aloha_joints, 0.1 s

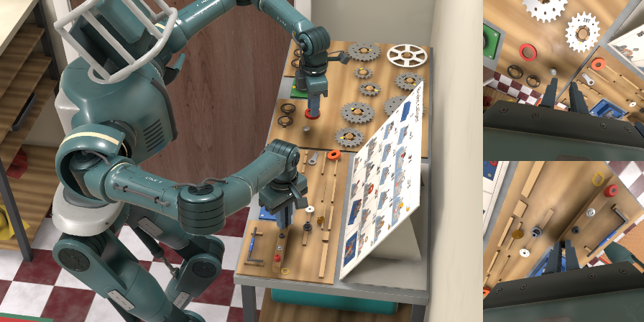R joints 104 31 -112 105 -81 73 -69, 435 -110 47, 0 0 -100, -65 -76 0, 9. L joints 109 50 -107 101 -78 86 68, 466 242 112, -1 -1 -100, 33 -94 0, 24. Torso joints 362. Base. Camera 630 -1411 1428, -16 73 -67, 98 17 -5
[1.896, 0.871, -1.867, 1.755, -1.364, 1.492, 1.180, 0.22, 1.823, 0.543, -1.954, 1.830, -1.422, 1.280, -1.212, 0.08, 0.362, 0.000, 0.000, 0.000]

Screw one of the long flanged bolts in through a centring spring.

[1.897, 0.871, -1.867, 1.755, -1.364, 1.492, 1.180, 0.22, 1.831, 0.546, -1.947, 1.831, -1.414, 1.289, -1.213, 0.00, 0.362, 0.000, 0.000, 0.000]
